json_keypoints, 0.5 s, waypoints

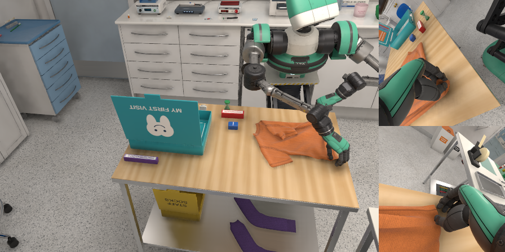R 662 56 816, 0 1 -100, 54 84 0, 14, tips 16 33 124, 21 62 125, 4 62 125, -12 62 122, -28 64 110. L 390 71 827, 8 -1 -100, 14 99 0, 0, tips 19 -49 121, 23 -62 127, 4 -53 125, -12 -49 122, -27 -51 110. Base. Camera 1619 -419 1739, -78 -9 -62, -7 100 -6
{"right": {"points": [662.7, 54.8, 936.0, 653.1, 41.2, 815.9, 671.5, 70.0, 816.1], "thumb": [15.6, 32.7, 124.0], "index": [21.4, 62.0, 125.2], "middle": [4.0, 61.5, 125.5], "ring": [-12.3, 61.7, 121.5], "little": [-28.1, 64.2, 109.6]}, "left": {"points": [379.5, 71.9, 946.3, 390.9, 80.7, 826.7, 388.1, 60.9, 826.7], "thumb": [18.6, -48.7, 120.8], "index": [23.2, -61.6, 127.2], "middle": [4.5, -53.1, 125.0], "ring": [-12.5, -48.8, 121.8], "little": [-27.3, -50.9, 109.6]}, "base": [0.0, 0.0, 0.000]}

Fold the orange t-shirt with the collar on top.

{"right": {"points": [663.2, 55.3, 937.7, 653.9, 41.7, 817.6, 672.3, 70.6, 817.8], "thumb": [14.3, 32.7, 123.9], "index": [21.4, 61.1, 125.2], "middle": [4.0, 61.7, 125.6], "little": [-28.0, 65.0, 109.6]}, "left": {"points": [377.2, 72.3, 944.6, 388.4, 81.1, 825.0, 385.7, 61.3, 824.9], "thumb": [20.6, -75.7, 104.8], "index": [19.2, -33.6, 115.2], "middle": [4.8, -42.5, 119.2], "ring": [-12.5, -49.8, 121.8], "little": [-27.3, -51.9, 109.6]}, "base": [0.0, 0.1, 0.000]}
